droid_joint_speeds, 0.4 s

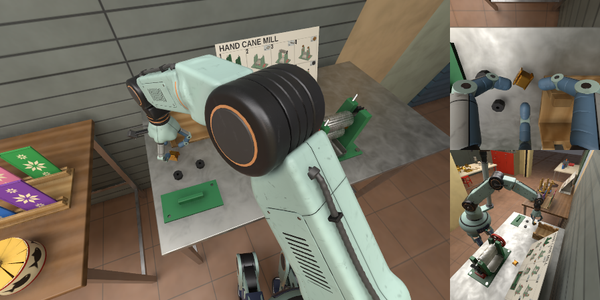R joints -39 36 74 -9 61 56, 455 373 52, 0 1 -100, 97 -23 0, 48, tips 0 -32 132, 28 16 133, -28 16 132. Torso joints 115. Base. Camera 63 207 593, 57 -3 -82, -5 -100 0

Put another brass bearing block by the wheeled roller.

[0.02, 0.09, 0.04, -0.01, -0.13, 0.00, 0.66, 0.000, 0.000, 0.000, 0.000, 0.000, 0.000, 0.000, 0.000, 0.000, 0.000, 0.000, 0.000, 0.000]
